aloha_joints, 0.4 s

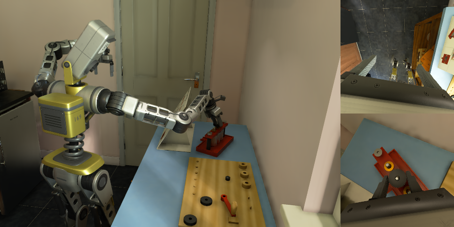R joints 49 60 -29 70 -133 79 31, 543 -572 1012, 40 -29 -87, -58 -81 0, 46. L joints 128 28 -112 72 -58 99 -141, 497 179 1227, 0 0 -100, 0 -100 0, 110. Torso joints 467. Base. Camera -961 -894 1626, 87 36 -35, 39 -92 3
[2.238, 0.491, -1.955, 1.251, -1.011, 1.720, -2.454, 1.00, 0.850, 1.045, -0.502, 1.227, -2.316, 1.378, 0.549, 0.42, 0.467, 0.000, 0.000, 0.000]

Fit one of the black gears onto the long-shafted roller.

[2.238, 0.491, -1.955, 1.251, -1.011, 1.720, -2.453, 1.00, 0.830, 1.044, -0.504, 1.225, -2.318, 1.356, 0.555, 0.33, 0.467, 0.000, 0.000, 0.000]
